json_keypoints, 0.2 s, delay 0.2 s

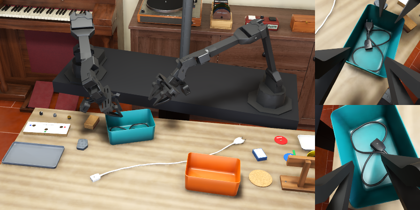R 439 -154 117, -26 50 -83, 92 38 -6, 39. L 383 -21 164, 45 -52 -72, -79 -61 -5, 50. Camera 1724 316 1137, -79 -19 -58, -25 97 2
{"right": {"points": [470.2, -213.0, 216.7, 411.6, -164.8, 119.2, 465.8, -142.3, 115.5]}, "left": {"points": [328.9, 41.4, 250.8, 355.2, -42.7, 162.2, 410.4, 0.0, 165.6]}}

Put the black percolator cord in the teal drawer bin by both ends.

{"right": {"points": [415.1, -218.6, 209.1, 361.8, -164.9, 111.5, 416.8, -144.6, 110.2]}, "left": {"points": [304.1, 89.5, 264.1, 336.6, -7.6, 192.4, 391.6, 35.3, 193.2]}}
